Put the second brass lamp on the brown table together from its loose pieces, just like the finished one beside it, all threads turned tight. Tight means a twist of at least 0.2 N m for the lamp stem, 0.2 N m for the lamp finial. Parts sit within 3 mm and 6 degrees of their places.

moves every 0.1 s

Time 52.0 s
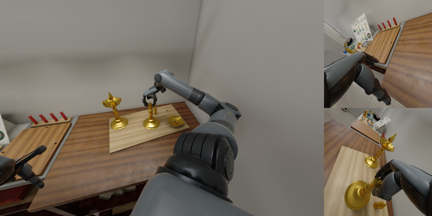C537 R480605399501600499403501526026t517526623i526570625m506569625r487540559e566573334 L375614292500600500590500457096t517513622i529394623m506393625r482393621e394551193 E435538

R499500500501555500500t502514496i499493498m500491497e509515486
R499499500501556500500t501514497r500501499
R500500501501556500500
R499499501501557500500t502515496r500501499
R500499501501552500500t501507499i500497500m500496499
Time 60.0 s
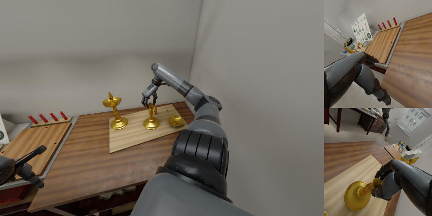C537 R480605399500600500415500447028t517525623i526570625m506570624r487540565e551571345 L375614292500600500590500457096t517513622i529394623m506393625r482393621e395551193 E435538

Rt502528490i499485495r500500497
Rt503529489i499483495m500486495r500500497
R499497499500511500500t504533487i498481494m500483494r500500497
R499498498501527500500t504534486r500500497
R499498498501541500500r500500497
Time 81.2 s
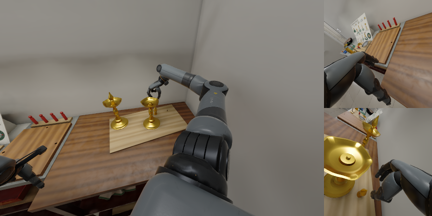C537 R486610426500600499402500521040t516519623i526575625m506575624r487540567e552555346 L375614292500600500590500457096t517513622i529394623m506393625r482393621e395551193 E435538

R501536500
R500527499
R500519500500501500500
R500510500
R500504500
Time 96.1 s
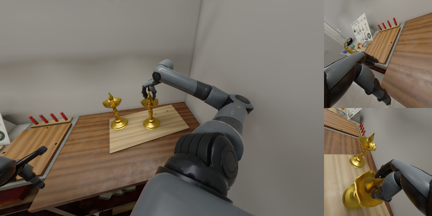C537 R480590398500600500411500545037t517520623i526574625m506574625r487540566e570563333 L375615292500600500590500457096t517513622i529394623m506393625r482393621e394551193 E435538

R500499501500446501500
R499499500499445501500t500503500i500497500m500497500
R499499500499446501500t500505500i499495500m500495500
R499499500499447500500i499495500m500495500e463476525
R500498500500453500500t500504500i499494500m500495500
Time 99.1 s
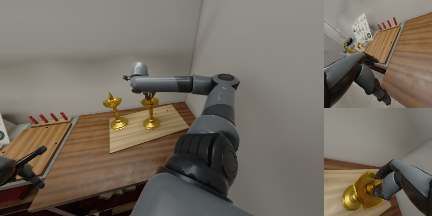C537 R479590399500600500529500596027t517525624i525569625m506569625r486543556e557546343 L375615292500600500590500457096t517513622i529394623m506393625r482393621e395551193 E435538

R502500499500449501500t500495500i501506500m500505500r500499502
R501500499500447501500t500494500r500498506e532528477
R500500499500446500500t500496500r500498508
R500499499500446500500i500501500
R499499500500446501500r500500504
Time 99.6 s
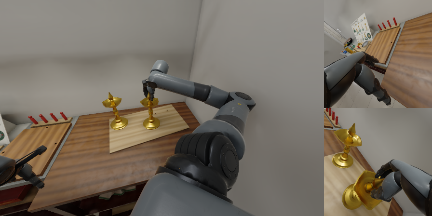C537 R480590398501600500435501576037t517520624i526574625m506573625r487540564e571560333 L375614292500600500590500457096t517513622i529394623m506393625r482393621e395551193 E435538

R501500501500446502500r500500503
R501499501500446502500
R500499501500446501500
R499499500499446500500t500503500i500496500m500496500
R499499500499445500500t500505500i499493500m500494500e467480525
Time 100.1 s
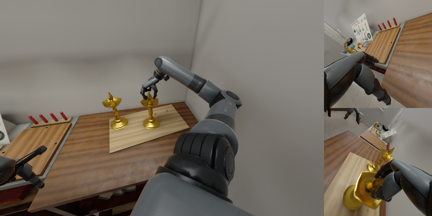C537 R480590398501600500401501486034t517521624i526572625m506571625r487540566e563562339 L375614292500600500590500457096t517513622i529394623m506393625r482393621e394551193 E435538

R499498500499446501500t500505500m500494500
R500498500499453501500t500505500i499495500m500495500
R501497501500462500500t500504500m500499500
R501498500500478500500t500505499i500496499m500497499
R501498500t501513496i499491497m500492496r500500498
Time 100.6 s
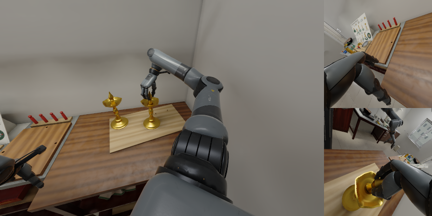C537 R481589399500600500431500428024t517526624i525567625m506567625r487540566e546551349 L375614292500600500590500457096t517513622i529394623m506393625r482393621e395551193 E435538

Rt501517495i499489497m500490496r500500497
Rt501511497i499493498m500494498
R501499500500503500500t501512497i499492498m500493498r500500497
R500499499500516500500t501513496i499491497m500492497r500500497
R499499499501531500500
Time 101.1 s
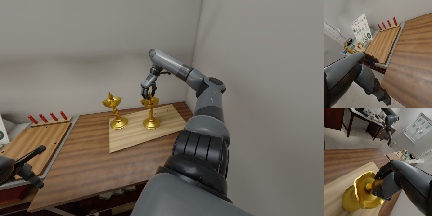C537 R480590399500600500420500440022t517527623i525566625m506566624r487540562e549552348 L375614292500600500590500457096t517513622i529394623m506393625r482393621e395551193 E435538

R500499499501543500500t501510497i499493498m500495498r500500497
R501498500500550500500t502512497m500494498
R501498500500553500500t502515496i499492498m500493497r500501497e537513475
R500499500500554500500m500492497
R500499499501554501500i499491497r500501498
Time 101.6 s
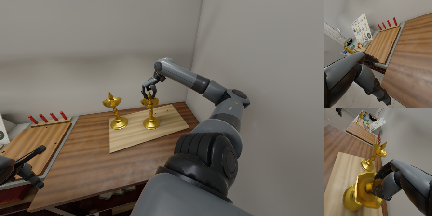C537 R480590398500600499405501530022t517528623i525566625m506566624r487541558e567559336 L375614292500600500590500457096t517513622i529394623m506393625r482393621e395551193 E435538

R500499500501554501500r500501499e516508485
R500499500501554500500
R500498500500554500500
R500498500500554500500t502515496i499490498r500501499
R500499500501554500500
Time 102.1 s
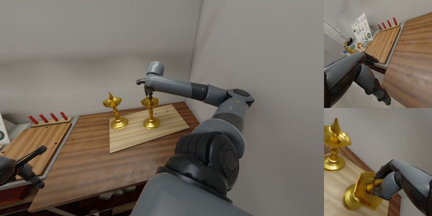C537 R480590398499600499475501597022t517528623i525566625m506566624r486543556e569558334 L375614292500600500590500457096t517513622i529394623m506393625r482393621e395551193 E435538

R500498500501554500500i499490497
R500498500500552500500t501512497i499493498m500494498e465466522
R501498500500546500500t500504499i500497499m500498499
R501498500501536499500t500499500i500501500m500501500
R501498499500507499500i500502500m500502500
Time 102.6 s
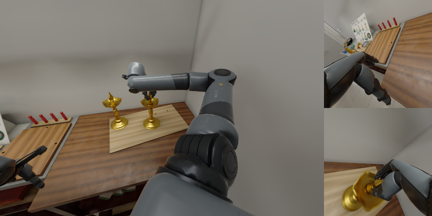C537 R480590399500600501551499586025t517525623i525567625m506567624r486543556e554542344 L375615292500600500590500457096t517513622i529394623m506393625r482393621e395551193 E435538

R501498499500477500500t500499500i500502500m500502500
R502500499499458501500t500498500i500502500m500502500e534530484
R502501499499450501500t500495500i501506500m500505500r500499502
R501500499500446500500t500495500r500498506
R499500499501446500500r500497506e524524480
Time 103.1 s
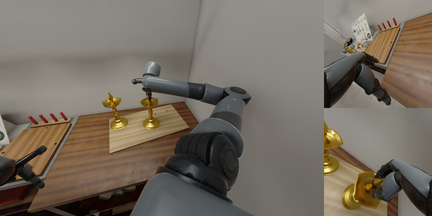C537 R479590398500600499470501595035t517521623i526573625m506573624r487541560e567556336 L375614292500600500590500457096t517513622i529394623m506393625r482393621e394551193 E435538

R500500499500446501500i500501500r500498506
R501500500500446501500r500500505
R501499500500446501500r500500504
R501499501499446501500
R500499501499446501500
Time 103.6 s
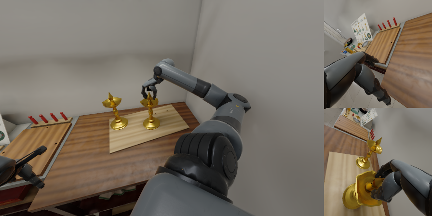C537 R480590399501600500403501526037t517520623i526574625m506573625r487540566e568563335 L375614292500600500590500457096t517513622i529394623m506393625r482393621e394551193 E435538

R499499500499446501500t500502500i500497500m500497500
R498499500499446501500t500504500i500495500m500495500
R499499500499447501500t500504500i500495500m500495500e463475525
R500499500500453501500t500504500i499495500m500495500
R501498500500462500500t500503500i500496500m500496500
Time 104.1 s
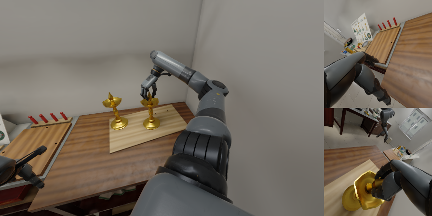C537 R480590399500600501422500437027t517524623i525568625m506567625r487540566e551554346 L375614292500600500590500457096t517513622i529394623m506393625r482393621e395551193 E435538

R501498500500478500500t500503500
Rt500503500i500499500m500501500
Rt500505499i500496499m500497499
R501499500500500500500t501517495i499490497m500490496r500500498
Rt503526491i499485495m500484494r500500497
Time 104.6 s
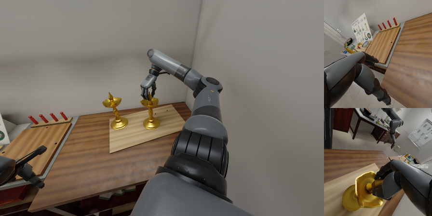C537 R480590399500600500431500428022t517528623i525566625m506567625r487540565e546552349 L375614292500600500590500457096t517513622i529394623m506393625r482393621e395551193 E435538

Rt503523492m500486494
R501499500500503500500t502520494i499488497m500488495r500500497
R500499500500516500500t502518495i499489497r500500497
R500499499500530499500t502516495i499490497m500489496r500500497
R500500499500543500500t501514496i499492498m500491497r500500497
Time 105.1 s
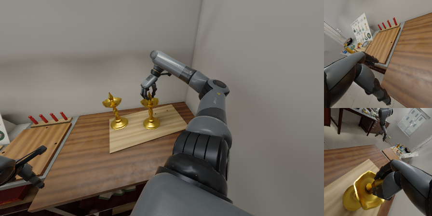C537 R480590399501600500412501453022t517527623i525565624m506566625r487540561e552554346 L375614292500600500590500457096t517513622i529394623m506393625r482393621e395551193 E435538

R500499500500551500500t501512497m500492497
R501499500500553500500t501512497i500494498r500501497
R500499500501554500500t501511497e533507475
R500499500501554500500m500493497
R500499500501554501500r500501499e515507486
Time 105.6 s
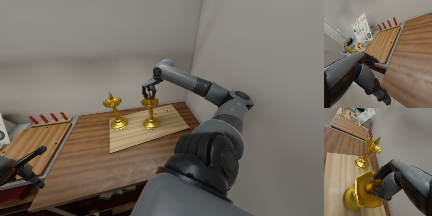C537 R480590398501600500412501548022t517527623i525566624m506566625r487541557e569560334 L375615292500600500590500457096t517513622i529394623m506393625r482393621e395551193 E435538

R500499500501554501500
R500499500501554500500t502514497i499492498m500491497r500502499
R500499500500554500500t502515496i499491498m500490496
R500499500500554500500t502516496
R500499500501554500500t501515496e472470521
